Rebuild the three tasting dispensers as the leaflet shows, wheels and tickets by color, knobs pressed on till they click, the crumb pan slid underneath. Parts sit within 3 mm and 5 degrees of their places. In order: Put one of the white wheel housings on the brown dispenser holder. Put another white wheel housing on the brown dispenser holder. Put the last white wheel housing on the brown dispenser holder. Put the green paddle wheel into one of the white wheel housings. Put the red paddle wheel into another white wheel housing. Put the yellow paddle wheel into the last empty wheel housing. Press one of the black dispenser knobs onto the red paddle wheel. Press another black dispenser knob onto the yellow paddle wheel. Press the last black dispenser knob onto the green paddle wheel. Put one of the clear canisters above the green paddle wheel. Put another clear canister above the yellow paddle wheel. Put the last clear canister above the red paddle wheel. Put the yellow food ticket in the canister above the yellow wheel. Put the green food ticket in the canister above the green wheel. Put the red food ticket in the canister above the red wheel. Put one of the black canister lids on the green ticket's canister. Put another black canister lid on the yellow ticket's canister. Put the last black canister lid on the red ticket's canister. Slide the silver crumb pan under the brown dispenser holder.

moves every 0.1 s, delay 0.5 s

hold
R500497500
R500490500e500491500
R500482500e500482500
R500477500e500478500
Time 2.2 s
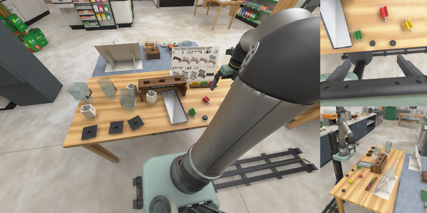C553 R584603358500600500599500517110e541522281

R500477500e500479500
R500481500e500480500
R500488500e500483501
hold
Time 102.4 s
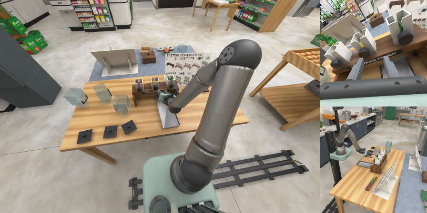C553 R502644393468533589591538518047e553541320

R461495490484496495500
R470496493487497495500
R478497495490498496500
R483497495492498496500
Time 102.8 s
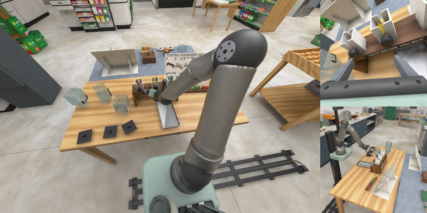C553 R482641388460557572589543516096e545534312

R483497496493498496500
R480497496493499496500
R477498495491499494500
R474497494489498492500
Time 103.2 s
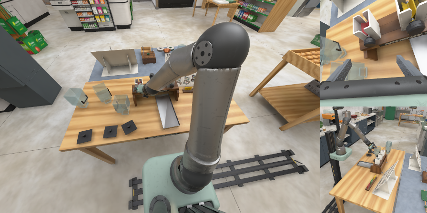C553 R466640384461575554591540511108e528529304

R471497493488498491500
R469497493487499489500
R468498493487499488500
R468498492487499488500
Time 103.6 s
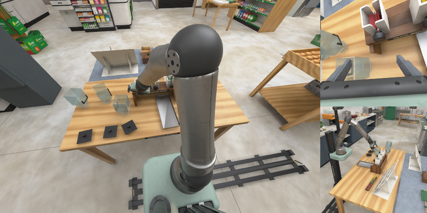C553 R458638382464583544593536508108e514529299

R470500492487499488500
R471503493487498488500
R478506495489498491500
R487509497493499494500
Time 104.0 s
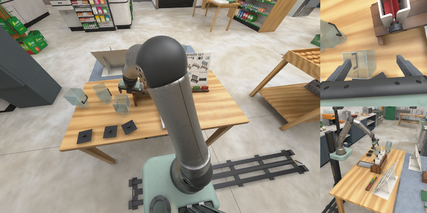C553 R445637379476593527597524505108e499533298

R495506498496500497500
hold
R500500500
R500500500500500500500
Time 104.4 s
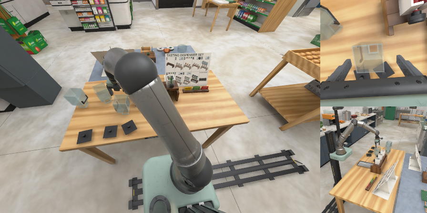C553 R433636376492599510600508504108e484544304

hold
R500501500
R500507497
R501516494500499500500
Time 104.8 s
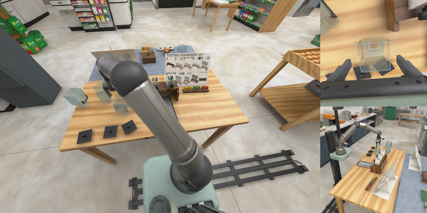C553 R428639375500600500600500505108e480549307

R501521495
R501522498
R500521500
R500518501
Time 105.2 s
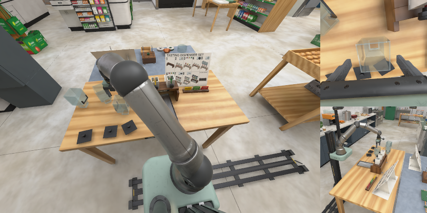C553 R428639375500600500600500505108e480549307

R500512500
R500504500
hold
R500499500500500500460
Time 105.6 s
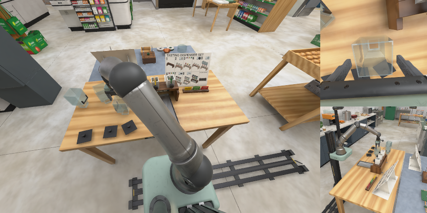C553 R429647373500600500600500506108e478551308

R500500500500500500460
R500500500500500500460
R500501500500500500490
R500501500500500500490
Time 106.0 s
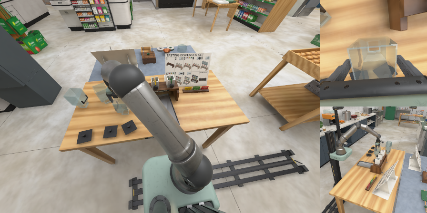C553 R428653373500600500600500506108e477553309

R500501500500500500490
hold
hold
R502488499500497500500
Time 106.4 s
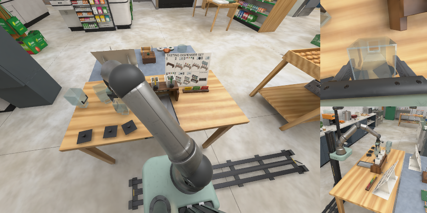C553 R428652373500600500600500505090e477553309

R505475498500493500500
R515465496500488500500
R526462494500484500500
R534463494500482500500
R538467495500482500500
R540471497500482500500
R542473499500481500500
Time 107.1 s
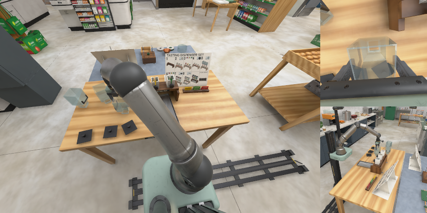C553 R429649373500600500600500509090e480550308

R544474503500482500500
R544475506499482499500
R543476509499482499500
R543477512500482500500
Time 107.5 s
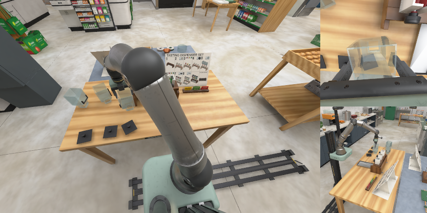C553 R444632370500600500593500536090e492538302

R543478515500482500500
R542479518500482500500
R540481522500482500500
R540481524500482500500
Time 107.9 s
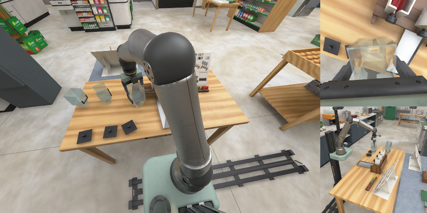C553 R460622371500600500581500558090e506531298

R538482527500482500500e506504512
R536483530500482500500
R534484533500481499500
R534485535501482500500
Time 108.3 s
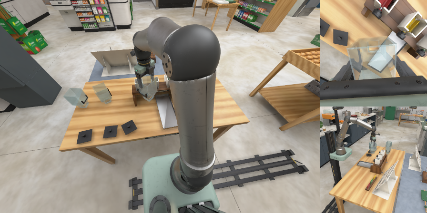C553 R482611378500600500559500581090e514528297

R531488537501482500500
R528489539500482500500
R525492541500482500500
R522496541501483500500
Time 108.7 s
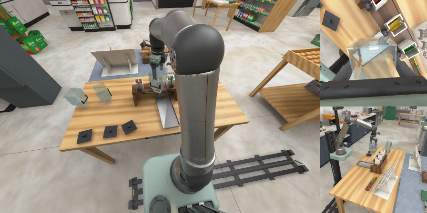C553 R498603390500600499534501594090e518530303

R516501532501487500500
R509505521500491500500
R504504509500495500500
hold
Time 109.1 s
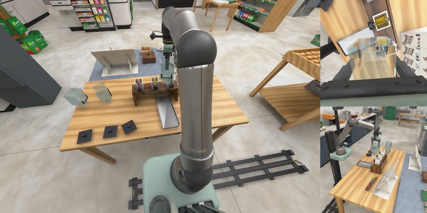C553 R512597406500600499506501600090e521537317

hold
hold
hold
R500499500
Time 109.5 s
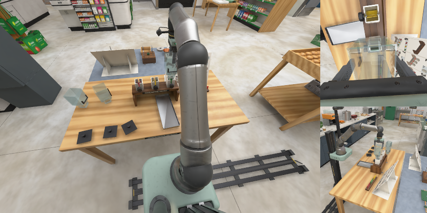C553 R519597421500600499485501599090e524549331

R500502500
R501508501
R501513501
R500515501
R500512500
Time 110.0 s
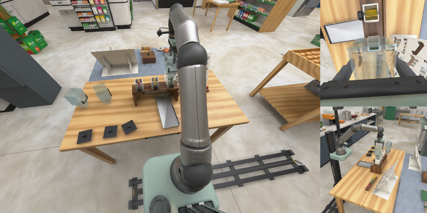C553 R520598421500600499484501599090e525549332

hold
R500500500
hold
hold
